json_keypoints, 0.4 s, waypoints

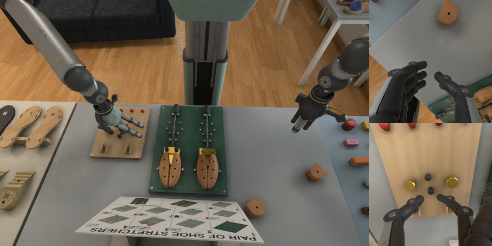R 366 -362 45, 0 -1 -100, 0 100 -1, 26, tips 0 -23 145, 23 102 129, 0 21 147, -23 102 129. L 373 325 137, 0 1 -100, 77 -63 0, 15, tips 0 17 145, 23 -16 147, 0 -15 147, -23 -15 147. Base. Camera 814 -42 775, -57 -5 -82, -5 100 -2
{"right": {"points": [366.2, -361.8, 165.3, 366.2, -385.5, 45.5, 366.4, -339.4, 45.2], "thumb": [0.0, -22.9, 144.8], "index": [23.0, 102.4, 129.0], "middle": [0.0, 20.9, 146.5], "ring": [-23.0, 102.3, 129.2]}, "left": {"points": [373.4, 324.6, 257.1, 387.0, 314.1, 137.1, 360.0, 336.3, 137.2], "thumb": [0.0, 17.2, 144.9], "index": [23.0, -15.8, 146.9], "middle": [0.0, -15.4, 147.1], "ring": [-23.0, -15.5, 147.0]}, "base": [0.0, 0.0, 0.000]}

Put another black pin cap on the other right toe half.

{"right": {"points": [365.5, -359.8, 137.6, 365.6, -383.4, 17.7, 365.8, -337.3, 17.5], "thumb": [0.0, -22.6, 144.7], "index": [23.0, 102.0, 129.4], "middle": [0.0, 20.7, 146.5], "ring": [-23.0, 102.4, 129.1]}, "left": {"points": [373.0, 324.7, 257.1, 386.6, 314.3, 137.1, 359.8, 336.3, 137.1], "thumb": [0.0, 17.1, 144.9], "index": [23.0, -15.5, 146.8], "middle": [0.0, -15.3, 147.0], "ring": [-23.0, -16.0, 147.0]}}
